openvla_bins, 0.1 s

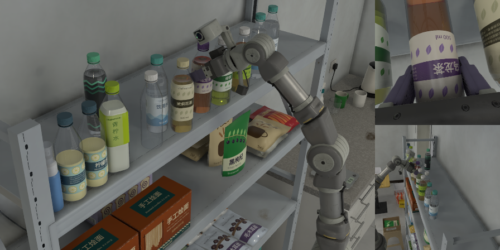R 33 -151 1445, -69 21 69, -58 41 -70, 68. Camera 2520, 3 -85 -52

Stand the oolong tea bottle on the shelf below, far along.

132 129 126 128 128 128 157
